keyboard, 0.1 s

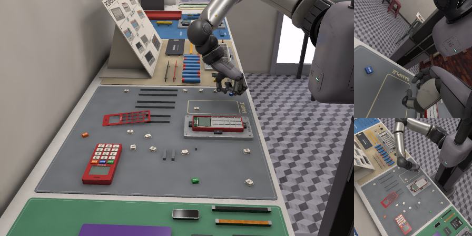R 152 429 872, 0 100 1, 90 1 -43, 10, tips 14 23 91, 15 55 91, 6 37 62, -8 34 55. Base. Camera 473, 0 50 87, 100 1 0

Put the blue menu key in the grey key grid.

> d4 f1 w18 e3
